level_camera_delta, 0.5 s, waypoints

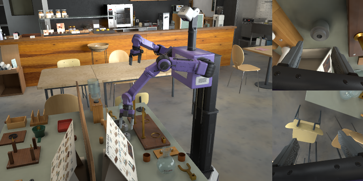R -22 527 2065, -10 99 11, -72 0 -70, 94. L -86 823 1444, -10 92 -38, 97 0 -24, 68. Base. Camera 917, -1 36 93, 100 2 0

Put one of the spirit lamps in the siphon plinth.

R500500500 L501567498499500499500 B500500500
